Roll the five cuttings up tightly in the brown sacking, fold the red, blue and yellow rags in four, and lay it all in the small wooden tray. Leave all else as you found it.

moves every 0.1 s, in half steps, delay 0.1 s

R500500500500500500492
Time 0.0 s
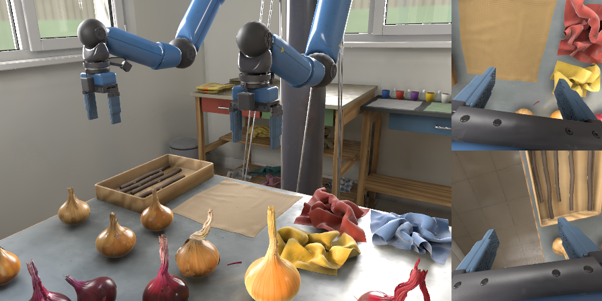C518 R413561517500600500580500440094e464521575 L515567466500600500580500440094e563533524

R512508497 L516498487
R532524491500500500483 L538496471
R546532487 L553496461
R548534486500500500486 L558496458
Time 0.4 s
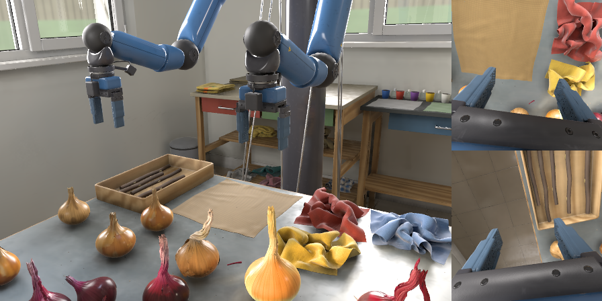C518 R417565515500600500580500440077e466522576 L520566461500600500580500440094e564533523

R546534487 L557496456
R547534489500500500492 L556496457
R546536487 L554496458
R546536487499500498492 L554496458
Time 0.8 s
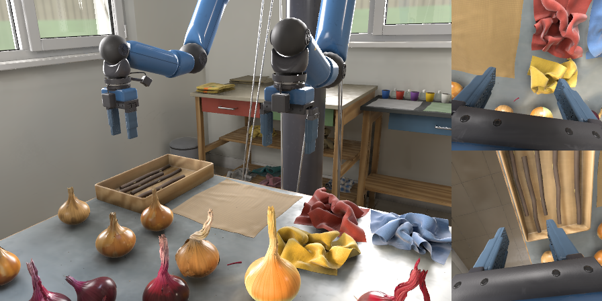C518 R428573512499600500580501440061e472526577 L533566452500600500580500439094e568532519

R546534487 L556496457
R546532487500500500491 L557496459
R546534487 L557496459
R546534487500502500492 L556494457
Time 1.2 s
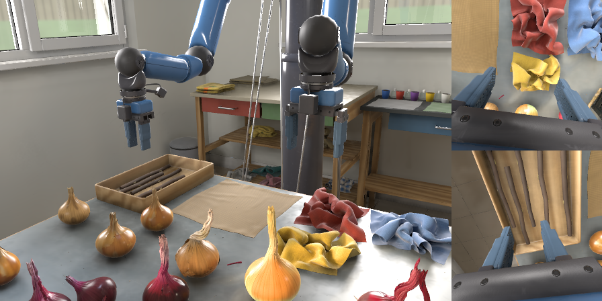C518 R438581509500600501580500440044e477528578 L546565442500600500580500439094e571531514

R545534488 L556494457
R546534490 L556496457
R535526492 L542496468
L517498486
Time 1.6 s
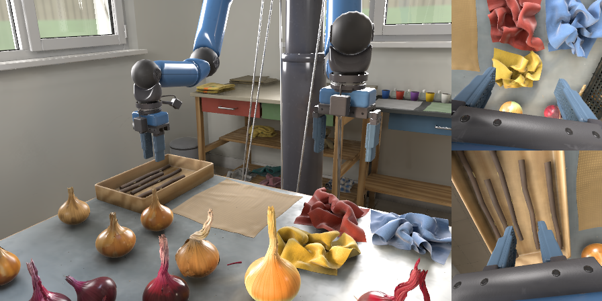C518 R448588507500600501580501439036e482529579 L558564433500600500580500440094e575528508

R502500499
hold
hold
hold
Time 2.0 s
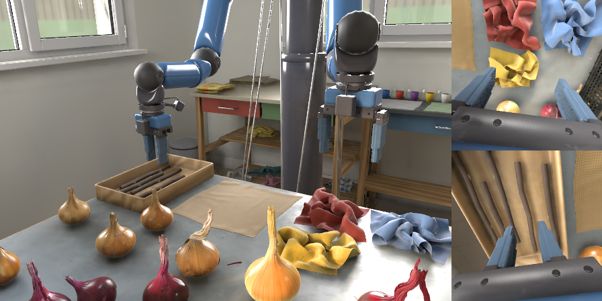C518 R449589506500600500579500439036e482530579 L559564432500600500580500439094e576527507

R502524499
R501550497
R501556497
R501550497
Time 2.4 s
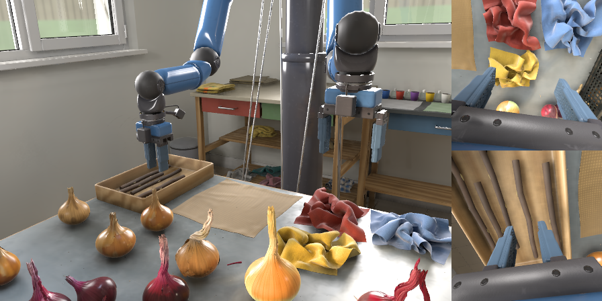C518 R449596506500600501580500439036e482529578 L559564432500600500580500440094e576527507

R500546500
R500542500
R500536500
R500530500
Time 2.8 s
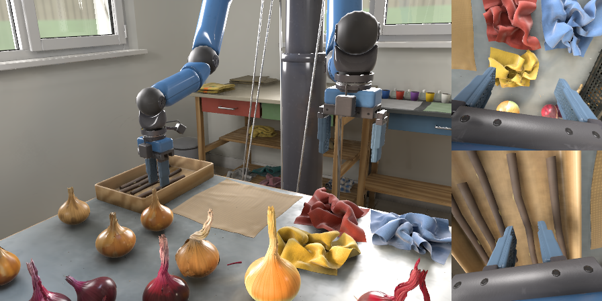C518 R449606506500600501580500439036e481528576 L559564432500600500580500440094e576527507

R500518500
hold
hold
hold
R501498502500500500497
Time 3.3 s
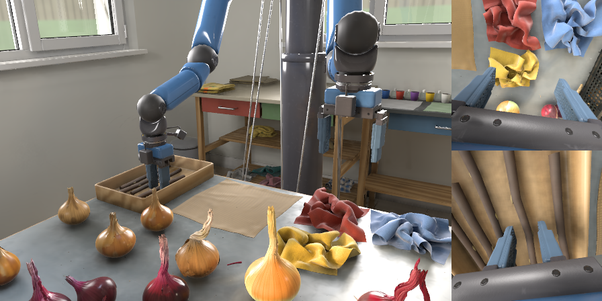C518 R449610506500600500580500439036e481527575 L559564432500600500580500440094e576527507

hold
R500500500
hold
R500500500500500500497
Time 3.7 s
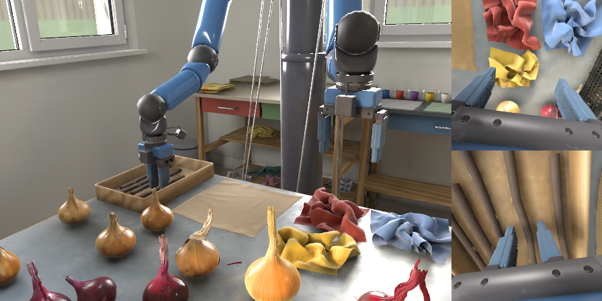C518 R449610506500600500580500439033e481527575 L559564432500600500580500440094e576527507

hold
R500498500500500500497
hold
R500500500500500500497
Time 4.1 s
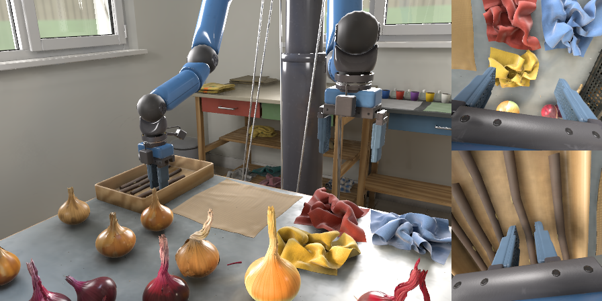C518 R449610506500600501580500439027e481527575 L559564432500600500580500440094e576527507

hold
R500500500500500500497
hold
R501498502498500501497
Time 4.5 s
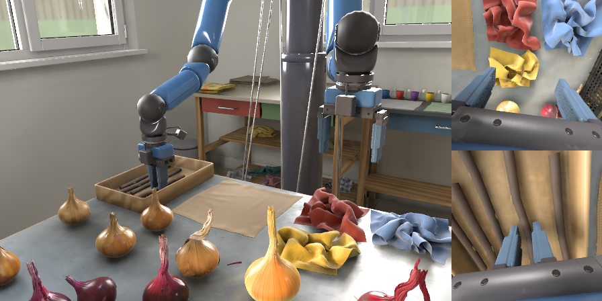C518 R449610506500600501580500439021e481527575 L559564432500600500580500440094e576527507

hold
R501500502500500500497
R500500500
R500500500500500500497
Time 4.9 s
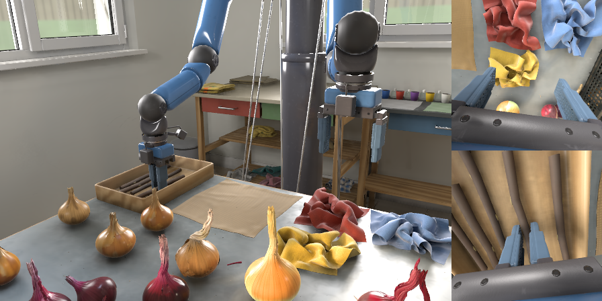C518 R449610506500600500580500439015e481527575 L559564432500600500580500440094e576527507

hold
R500500500500500500497
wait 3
R500464500
R502432499
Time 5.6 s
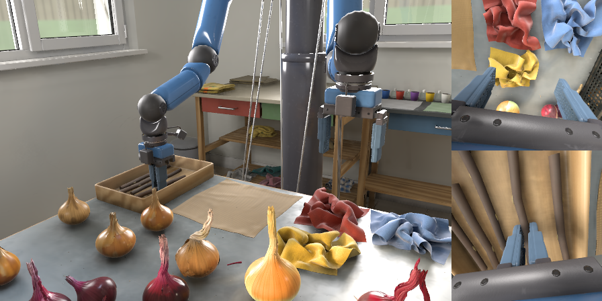C518 R449610506500600500580500439012e481527575 L559564432500600500580500440094e576527507

R504432500
R507446500502496499500
R509464496502484499500
R515480490500470500500
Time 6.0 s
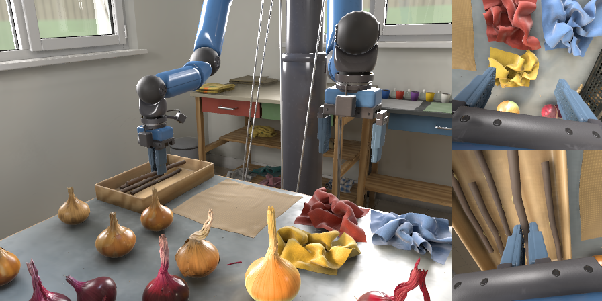C518 R450596506500600500580500440012e482529578 L559564432500600500580500440094e576527507

R524488485500464500500
R530488480500462500500
R539488475500462500500
R545490474500462500500
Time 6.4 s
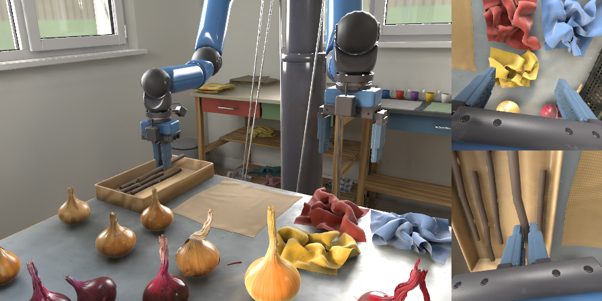C518 R455593502500600500593500463012e484529577 L559564432500600500580500440094e576527507

R548492471500464500500
R549494469499464498500
R548494467499462498500
R547496470500462500500
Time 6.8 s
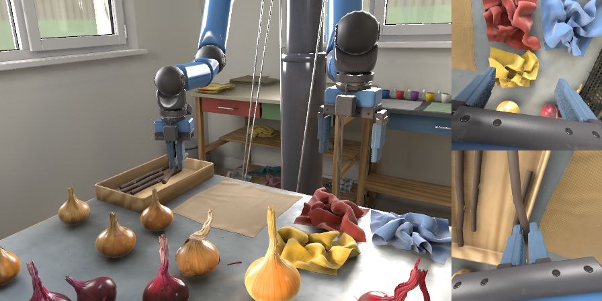C518 R465591496500600500600500491012e487527572 L559564432500600500580500440094e576527507

R545496471500464500500
R542498473500464500500
R539498472500464500500
R538502473500466500500
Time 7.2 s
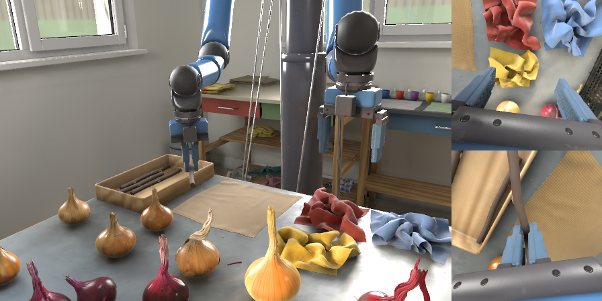C518 R476590489500600500598500520012e490524567 L559564432500600500580500440094e576527507

R538506473499468498500
R538508473499468498500
R539508472500468500500
R540512474498468501500
